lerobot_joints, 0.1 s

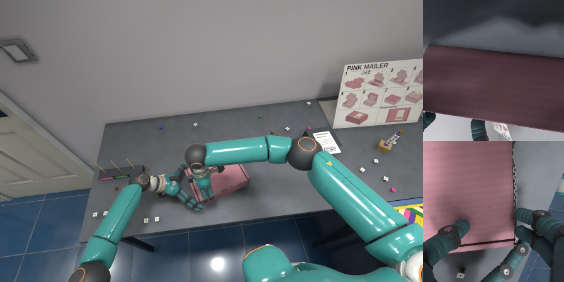R joints 93 19 -77 72 88 -85 -109, 464 60 88, -5 0 -100, -100 -1 5, 51, tips 0 -36 145, 12 32 146, -12 32 146. L joints 61 47 -58 72 118 -61 -161, 512 91 37, -8 -75 -66, 99 -2 -10, 126, tips 0 102 126, 12 -102 129, -12 -102 129. Torso joints 477. Base. Camera 166 102 848, 54 -16 -83, -35 -93 -5
{"right_j1.pos": 93.0, "right_j2.pos": 19.0, "right_j3.pos": -76.6, "right_j4.pos": 72.0, "right_j5.pos": 88.2, "right_j6.pos": -85.5, "right_j7.pos": -109.3, "right_grip.pos": 41, "right_thumb_x.pos": 0.0, "right_thumb_y.pos": -36.2, "right_thumb_z.pos": 144.5, "right_index_x.pos": 11.5, "right_index_y.pos": 31.8, "right_index_z.pos": 146.1, "right_middle_x.pos": -11.5, "right_middle_y.pos": 32.2, "right_middle_z.pos": 145.9, "left_j1.pos": 61.2, "left_j2.pos": 46.9, "left_j3.pos": -57.9, "left_j4.pos": 72.3, "left_j5.pos": 118.3, "left_j6.pos": -61.5, "left_j7.pos": -160.8, "left_grip.pos": 100, "left_thumb_x.pos": 0.0, "left_thumb_y.pos": 101.9, "left_thumb_z.pos": 125.5, "left_index_x.pos": 11.5, "left_index_y.pos": -102.3, "left_index_z.pos": 128.5, "left_middle_x.pos": -11.5, "left_middle_y.pos": -102.2, "left_middle_z.pos": 128.6, "t1.pos": 477.3, "forward.pos": 0.0, "left.pos": 0.0, "turn_left.pos": 0.0}

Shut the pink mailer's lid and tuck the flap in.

{"right_j1.pos": 92.7, "right_j2.pos": 18.8, "right_j3.pos": -76.6, "right_j4.pos": 71.7, "right_j5.pos": 88.4, "right_j6.pos": -85.5, "right_j7.pos": -109.6, "right_grip.pos": 46, "right_thumb_x.pos": 0.0, "right_thumb_y.pos": -38.4, "right_thumb_z.pos": 145.6, "right_index_x.pos": 11.5, "right_index_y.pos": 37.1, "right_index_z.pos": 146.8, "right_middle_x.pos": -11.5, "right_middle_y.pos": 36.5, "right_middle_z.pos": 146.6, "left_j1.pos": 61.3, "left_j2.pos": 46.9, "left_j3.pos": -57.9, "left_j4.pos": 72.2, "left_j5.pos": 118.3, "left_j6.pos": -61.5, "left_j7.pos": -160.8, "left_grip.pos": 100, "left_thumb_x.pos": 0.0, "left_thumb_y.pos": 102.2, "left_thumb_z.pos": 125.2, "left_index_x.pos": 11.5, "left_index_y.pos": -102.3, "left_index_z.pos": 128.8, "left_middle_x.pos": -11.5, "left_middle_y.pos": -102.1, "left_middle_z.pos": 128.7, "t1.pos": 477.0, "forward.pos": 0.2, "left.pos": 0.2, "turn_left.pos": 0.0}
